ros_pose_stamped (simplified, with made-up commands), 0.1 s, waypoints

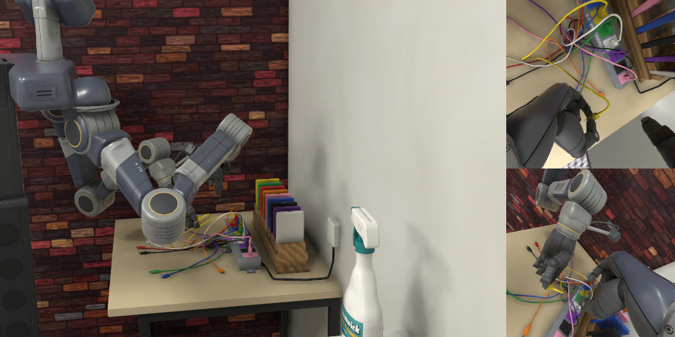R 402 -155 229, 12 22 -97, -1 98 22, 17, tips 15 24 124, 15 69 125, 6 43 74, -10 40 66, -21 39 59. L 350 -152 129, 8 -91 -42, -30 -42 86, 0, tips 18 -36 106, 19 -52 108, 7 -45 63, -10 -42 56, -22 -42 51. Base. Camera -228 -1751 739, 41 88 -26, 91 -42 -1
right_pose: {position: {x: 0.4024, y: -0.1555, z: 0.2287}, orientation: {x: 0.003, y: 0.992, z: 0.109, w: 0.060}}
right_gripper: {position: 0.0170}
right_thumb: {thumb_x: 0.0146, thumb_y: 0.0244, thumb_z: 0.1242}
right_index: {index_x: 0.0153, index_y: 0.0694, index_z: 0.1251}
right_middle: {middle_x: 0.0062, middle_y: 0.0434, middle_z: 0.0741}
right_ring: {ring_x: -0.0098, ring_y: 0.0401, ring_z: 0.0657}
right_little: {little_x: -0.0214, little_y: 0.0391, little_z: 0.0593}
left_pose: {position: {x: 0.3500, y: -0.1517, z: 0.1292}, orientation: {x: 0.835, y: -0.106, z: 0.113, w: 0.529}}
left_gripper: {position: 0.0000}
left_thumb: {thumb_x: 0.0176, thumb_y: -0.0361, thumb_z: 0.1055}
left_index: {index_x: 0.0190, index_y: -0.0525, index_z: 0.1076}
left_middle: {middle_x: 0.0066, middle_y: -0.0448, middle_z: 0.0628}
left_ring: {ring_x: -0.0099, ring_y: -0.0419, ring_z: 0.0561}
left_little: {little_x: -0.0219, little_y: -0.0419, little_z: 0.0507}
base: {forward: 0.0000, left: 0.0000, turn_left: 0.000}

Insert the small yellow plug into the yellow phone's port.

right_pose: {position: {x: 0.4054, y: -0.1411, z: 0.2289}, orientation: {x: -0.128, y: 0.972, z: 0.162, w: 0.114}}
right_gripper: {position: 0.0172}
right_thumb: {thumb_x: 0.0147, thumb_y: 0.0242, thumb_z: 0.1242}
right_index: {index_x: 0.0152, index_y: 0.0696, index_z: 0.1251}
right_middle: {middle_x: 0.0060, middle_y: 0.0432, middle_z: 0.0737}
right_ring: {ring_x: -0.0098, ring_y: 0.0401, ring_z: 0.0658}
right_little: {little_x: -0.0205, little_y: 0.0390, little_z: 0.0592}
left_pose: {position: {x: 0.3774, y: -0.1139, z: 0.1435}, orientation: {x: 0.782, y: -0.348, z: 0.107, w: 0.507}}
left_thumb: {thumb_x: 0.0184, thumb_y: -0.0423, thumb_z: 0.1028}
left_index: {index_x: 0.0201, index_y: -0.0459, index_z: 0.1041}
left_middle: {middle_x: 0.0066, middle_y: -0.0448, middle_z: 0.0627}
left_ring: {ring_x: -0.0104, ring_y: -0.0414, ring_z: 0.0568}
left_little: {little_x: -0.0215, little_y: -0.0419, little_z: 0.0506}
base: {forward: -0.0003, left: -0.0002, turn_left: 0.000}
